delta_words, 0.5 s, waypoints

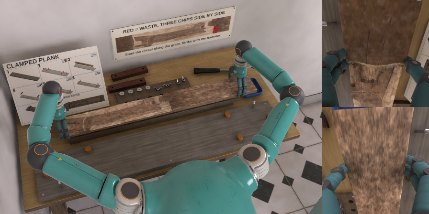R 363 1303 1223, 1 100 0, 30 0 -96, 101, tips 0 -59 146, 12 58 147, -12 59 147. L -420 1304 976, -1 100 -1, -30 1 95, 100, tips 0 61 146, 12 -57 147, -12 -57 147. Base. Camera 1376, 0 77 64, 100 0 0

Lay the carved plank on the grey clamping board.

R right 45 up 14 near 144 tipaway 0 close 15t500535498i500473500m500472500 L right 46 up 15 near 143 tipaway 0 close 15t500463498i500528500m500529499 B500500500
